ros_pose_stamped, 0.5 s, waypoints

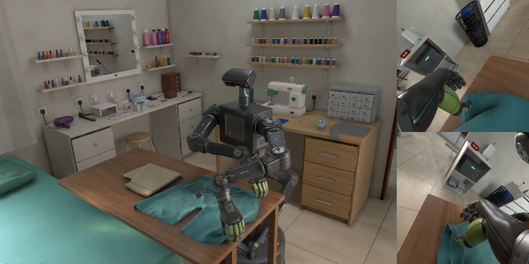R 242 322 813, 1 9 -100, 9 99 9, 42, tips 15 18 125, 21 75 125, 4 75 125, -13 76 121, -28 77 109. L 584 459 814, 3 2 -100, -25 -97 -3, 41, tips 14 -19 124, 21 -75 125, 4 -75 125, -12 -76 122, -27 -78 109. Base. Camera 1291 1234 1644, -57 -75 -34, -79 62 -5
right_pose: {position: {x: 0.2424, y: 0.3215, z: 0.8125}, orientation: {x: 0.045, y: 0.998, z: 0.047, w: 0.001}}
right_gripper: {position: 0.0419}
right_thumb: {thumb_x: 0.0150, thumb_y: 0.0184, thumb_z: 0.1246}
right_index: {index_x: 0.0211, index_y: 0.0751, index_z: 0.1250}
right_middle: {middle_x: 0.0039, middle_y: 0.0754, middle_z: 0.1253}
right_ring: {ring_x: -0.0125, ring_y: 0.0755, ring_z: 0.1215}
right_little: {little_x: -0.0280, little_y: 0.0773, little_z: 0.1091}
left_pose: {position: {x: 0.5843, y: 0.4594, z: 0.8143}, orientation: {x: -0.992, y: 0.124, z: -0.015, w: 0.012}}
left_gripper: {position: 0.0409}
left_thumb: {thumb_x: 0.0145, thumb_y: -0.0191, thumb_z: 0.1244}
left_index: {index_x: 0.0211, index_y: -0.0752, index_z: 0.1251}
left_middle: {middle_x: 0.0040, middle_y: -0.0748, middle_z: 0.1254}
left_ring: {ring_x: -0.0123, ring_y: -0.0761, ring_z: 0.1218}
left_little: {little_x: -0.0275, little_y: -0.0776, little_z: 0.1092}
base: {forward: 0.0000, left: 0.0000, turn_left: 0.000}

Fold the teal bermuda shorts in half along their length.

right_pose: {position: {x: 0.2457, y: 0.3243, z: 0.7938}, orientation: {x: 0.046, y: 0.999, z: 0.019, w: 0.001}}
right_gripper: {position: 0.0421}
right_thumb: {thumb_x: 0.0154, thumb_y: 0.0188, thumb_z: 0.1241}
right_index: {index_x: 0.0211, index_y: 0.0753, index_z: 0.1250}
right_middle: {middle_x: 0.0039, middle_y: 0.0754, middle_z: 0.1254}
right_ring: {ring_x: -0.0126, ring_y: 0.0753, ring_z: 0.1214}
right_little: {little_x: -0.0279, little_y: 0.0772, little_z: 0.1091}
left_pose: {position: {x: 0.5832, y: 0.4565, z: 0.7956}, orientation: {x: -0.992, y: 0.124, z: -0.012, w: 0.006}}
left_gripper: {position: 0.0413}
left_thumb: {thumb_x: 0.0146, thumb_y: -0.0188, thumb_z: 0.1244}
left_index: {index_x: 0.0211, index_y: -0.0750, index_z: 0.1255}
left_middle: {middle_x: 0.0040, middle_y: -0.0745, middle_z: 0.1249}
left_ring: {ring_x: -0.0123, ring_y: -0.0762, ring_z: 0.1217}
left_little: {little_x: -0.0274, little_y: -0.0774, little_z: 0.1092}
